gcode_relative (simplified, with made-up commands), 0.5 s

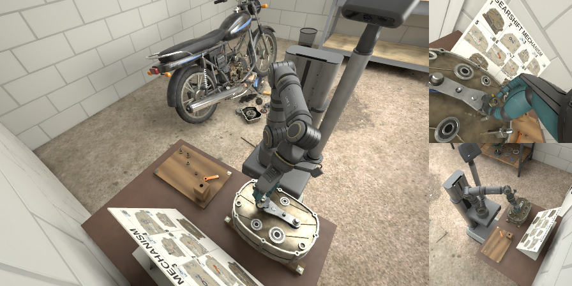R 400 104 139, 4 -2 -100, 94 -34 4, 14, tips 12 21 105, 13 58 105, 6 36 62. Base. Camera 700 189 695, -52 -44 -73, -60 79 -6

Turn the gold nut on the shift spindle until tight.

G91 G1 X0.6 Y-1.8 Z0.0 A0.2 B0.0 C58.3 S13.5
